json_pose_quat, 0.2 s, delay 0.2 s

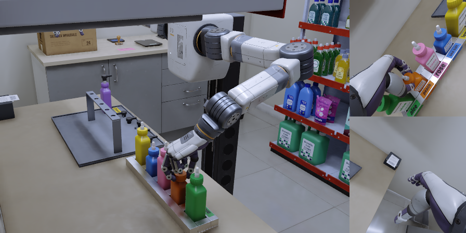R 492 -434 325, 0 0 -100, 100 0 0, 96, tips 15 -12 123, 21 106 124, 4 106 125, -13 107 122, -28 104 102. L 404 592 107, 0 1 -100, -94 35 0, 23, tips 16 -28 124, 23 -66 125, 6 -66 125, -10 -43 56, -22 -42 51. Base. Camera 792 1346 640, -40 -83 -39, -90 43 1
{"right": {"position": [0.492, -0.434, 0.325], "rotation": [0.000, -0.707, -0.707, 0.000], "gripper": 0.096, "thumb": [0.015, -0.012, 0.123], "index": [0.021, 0.106, 0.124], "middle": [0.004, 0.106, 0.125], "ring": [-0.013, 0.107, 0.122], "little": [-0.028, 0.104, 0.102]}, "left": {"position": [0.404, 0.592, 0.107], "rotation": [0.003, -0.572, 0.820, 0.003], "gripper": 0.023, "thumb": [0.016, -0.028, 0.124], "index": [0.023, -0.066, 0.125], "middle": [0.006, -0.066, 0.125], "ring": [-0.010, -0.043, 0.056], "little": [-0.022, -0.042, 0.051]}, "base": [0.000, 0.000, 0.000]}

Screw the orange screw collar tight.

{"left": {"position": [0.404, 0.592, 0.106], "rotation": [0.002, -0.194, 0.981, 0.001], "gripper": 0.008, "thumb": [0.017, -0.058, 0.112], "index": [0.022, -0.049, 0.120], "middle": [0.006, -0.051, 0.119], "ring": [-0.010, -0.044, 0.055]}}
